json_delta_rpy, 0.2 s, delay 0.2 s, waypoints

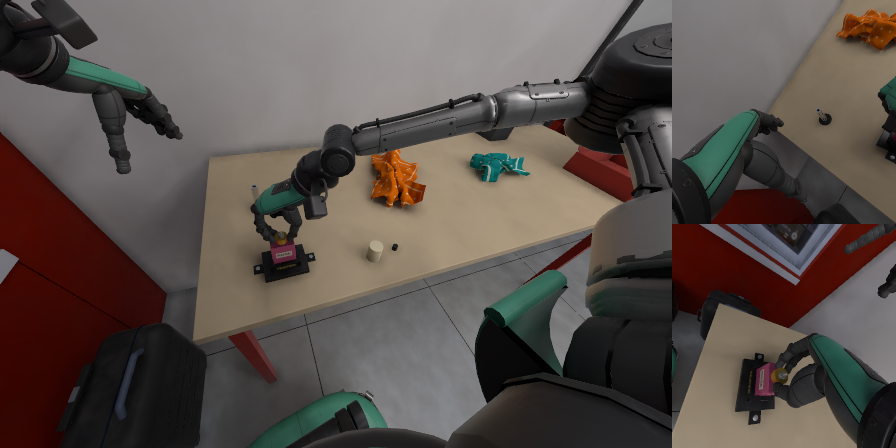R 450 -88 101, 1 -1 -100, 52 85 0, 18, tips 14 29 124, 24 62 125, 6 62 125, -10 42 56, -22 42 51. L 585 76 257, 0 0 -100, -82 57 0, 96, tips 15 12 123, 21 -106 124, 4 -106 125, -13 -107 122, -28 -104 102. Camera 138 -38 459, 60 -34 -72, -44 -90 6

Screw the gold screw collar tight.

{"right": {"position": {"x": -0.8, "y": 0.8, "z": -1.8}, "rotation": {"roll": 0.0, "pitch": 0.0, "yaw": -18.5}, "grip": 0.04, "thumb": {"thumb_x": 4.0, "thumb_y": 17.0, "thumb_z": -5.0}, "index": {"index_x": -1.7, "index_y": -8.1, "index_z": -2.7}, "middle": {"middle_x": -0.4, "middle_y": -8.7, "middle_z": -3.7}, "ring": {"ring_x": -0.1, "ring_y": 0.2, "ring_z": -0.1}, "little": {"little_x": 0.4, "little_y": 0.0, "little_z": -0.1}}, "left": {"position": {"x": -0.6, "y": 0.2, "z": 0.3}}}
